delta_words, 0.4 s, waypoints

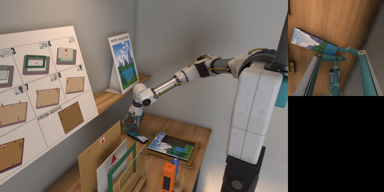R -61 749 1153, -21 97 14, -71 -24 66, 31, tips 0 30 178, 15 9 199, -15 9 200. Base. Camera 775, 1 40 91, 100 -3 0

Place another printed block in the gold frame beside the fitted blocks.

R up 15 tipaway 0 open 2t500504498i500500500m499500499 B500500500
